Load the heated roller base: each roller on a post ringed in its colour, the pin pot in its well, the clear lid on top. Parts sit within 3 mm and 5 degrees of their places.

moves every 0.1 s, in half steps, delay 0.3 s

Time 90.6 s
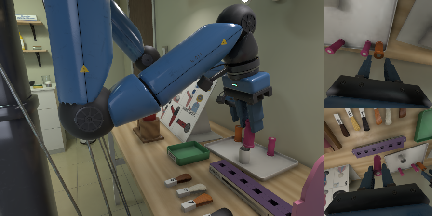C515 R555547360527596511467499594024e471526332 L584575449525596511461500592037e490508437

L500508500
L500512500
L500518500
L500528500
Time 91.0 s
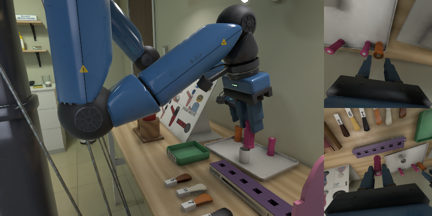C515 R555547360527596511467499594024e471526332 L584576449525596511461500592037e490508437

L500534500500500500490
L500526500
L499514499
hold
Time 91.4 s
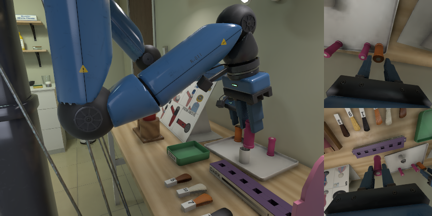C515 R555547360527596511467499594024e471526332 L584580449525596511461500592037e491507437

hold
hold
hold
hold
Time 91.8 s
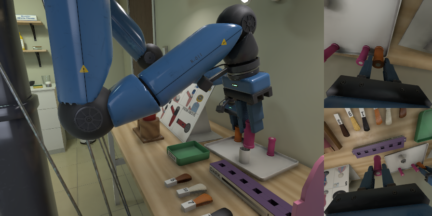C515 R555547360526596511467499594024e471526332 L584584449525596511461500592033e492506437

L500482500
L500460500
L499434501
L499414501
L500404500499502501500
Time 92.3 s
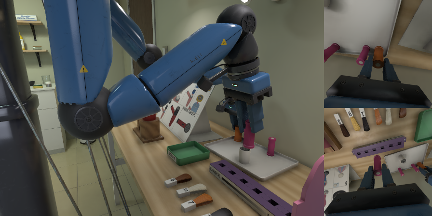C515 R555547360526596511467499594024e471526332 L584583449525596511461500592031e492506437

L499402499499502504500
L494408494499504504500
L489420489499504504500
L474446475500504506500
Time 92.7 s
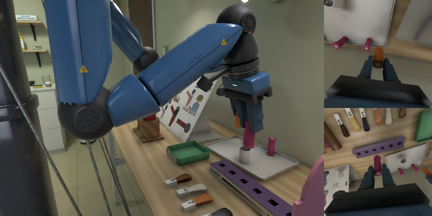C515 R555547360527596511467499594024e471526332 L584565449526596510462500593031e489508437

L460470461499504507500
L443492444497506506500
L431506433497506506500
L427512429499506507500
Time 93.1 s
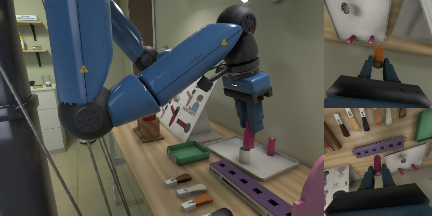C515 R555547360526596511467499594024e471526332 L581548446523597509465500594031e489508436

L427512429499506507500
L426514427499506507500
L426514427499506507500
L431512433497504506500
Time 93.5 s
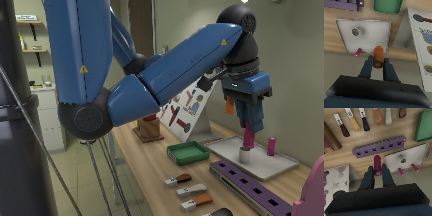C515 R555547360526596511467499594024e471526332 L566548432519598507469499595031e479515431

L438510440497504506500
L453508454
L469506469
L486504486
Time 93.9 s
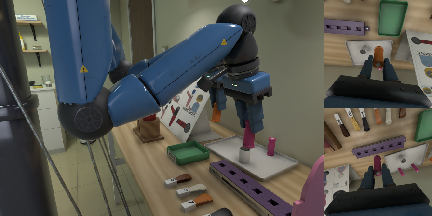C515 R555547360526596511467499594024e471526332 L552551418515599506473499596031e467520427

hold
hold
hold
L500498500
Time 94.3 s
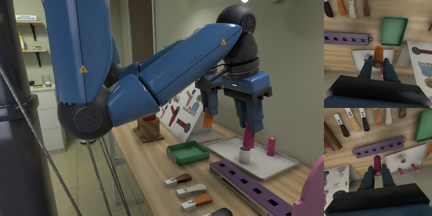C515 R555547360527596511467499594024e471526332 L543552409513599505474499597031e462522426

B500503501
B501510503
B502517506
B503524509
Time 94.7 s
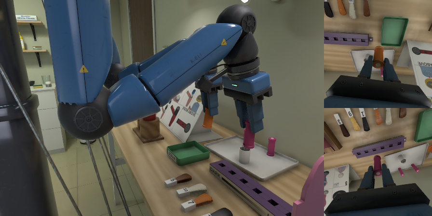C515 R555547360527596511467499594024e471526332 L543552410513599504474499597031e462522426

B504531511
B505537512
B505543515
B506548517
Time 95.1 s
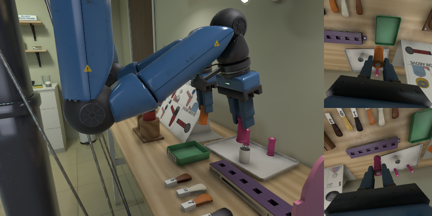C515 R553547370526596512465498594024e470526339 L540552420513599505472499596031e459522433

B506553518
B507557519
B507560521
B507563523
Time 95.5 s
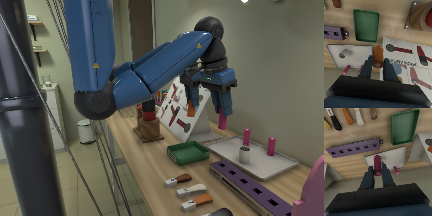C515 R547547395526596513460498592024e466526359 L532552444513599506467499594031e451522452

B507566523
B508568523
B507568524
B507568524
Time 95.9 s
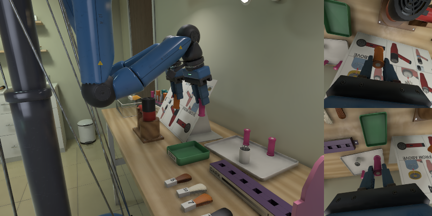C515 R538547430525596514454499589024e459526386 L519552477513599506461499592031e439522479

B508567523
B508566523
B507563522
B507560521
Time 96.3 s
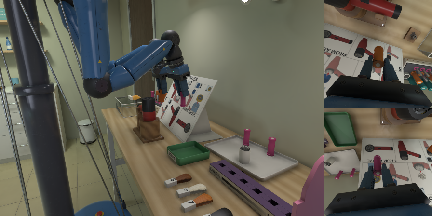C515 R524547466524596516448499585024e449526417 L502552512512599507454499589031e422522508

B506557520
B506553519
B506548517
B505543515
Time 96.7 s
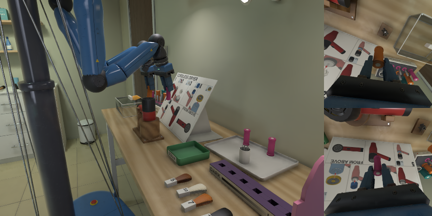C515 R511547495523596517443499582024e438526445 L486552540512599508449499586031e404522534

B504537513
B504531511
B503524508
B502517506
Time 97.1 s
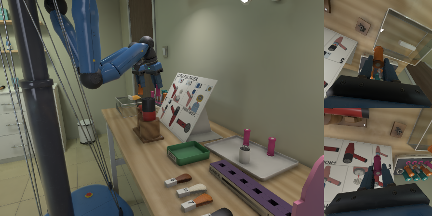C515 R497547523522596518438499579024e428526466 L469552566511599508444499583031e389522553

B502510504
hold
hold
hold
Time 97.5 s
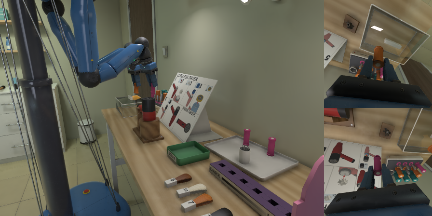C515 R491547533521596519436499577024e422526477 L462552575511599508442500582031e381522562

hold
hold
hold
hold
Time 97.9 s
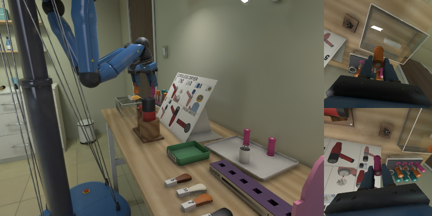C515 R491547533521596519436498577024e422526478 L462552576511599509442499582031e381522563

hold
hold
L517500508501502499500
L537500519503504497500
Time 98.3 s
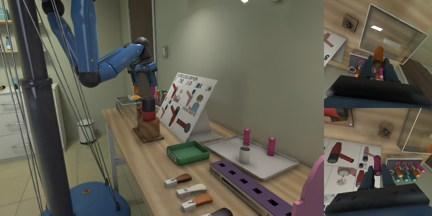C515 R491547534521596519436499577024e422526478 L462552576511599509442499581031e381522563

L558502532501506496500
L575504543503508491500
L587504548506510491500
L591502550506510491500
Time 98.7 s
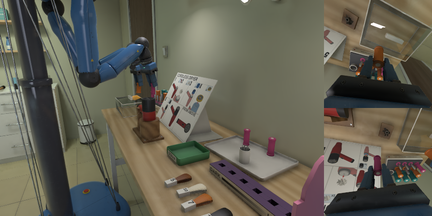C515 R491547533521596519436499577024e422526478 L468553579512599510444499583031e384521564

L591502550504510490500
L588504547504510490500
L574506542504508493500
L556508532503506494500
